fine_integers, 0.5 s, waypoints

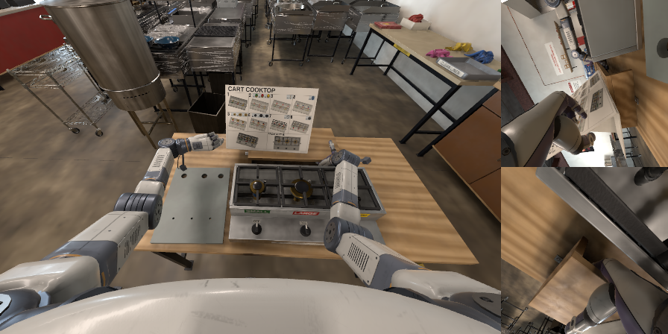R 728 -399 884, 98 -3 -17, -17 1 -99, 96, tips 15 -12 123, 21 104 125, 4 106 126, -12 107 122, -28 103 103. L 730 159 966, 82 -48 -32, 41 88 -25, 18, tips 15 -24 124, 15 -70 125, 7 -43 74, -10 -40 66, -22 -39 60. Base. Head 0 52. Camera 125 0 1524, 62 0 -79, 0 -100 0
72753,-39918,88357,-13121,13631,-11409,9600,1500,-1203,12286,2098,10436,12468,382,10630,12553,-1250,10670,12164,-2784,10330,10282,72999,15928,96634,2496,19174,-5381,1756,1520,-2389,12409,1492,-6979,12536,657,-4312,7363,-963,-4031,6557,-2152,-3916,5968,0,0,0,15,9064

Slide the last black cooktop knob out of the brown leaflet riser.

73411,-40081,88225,-12663,13222,-11813,9600,1502,-1181,12296,2100,10495,12432,377,10647,12551,-1285,10688,12178,-2806,10455,10200,72998,15932,96634,2477,19152,-5397,1796,1524,-2321,12400,1509,-6972,12561,647,-4349,7352,-965,-4042,6523,-2135,-3915,5972,-1,-18,1,20,9062
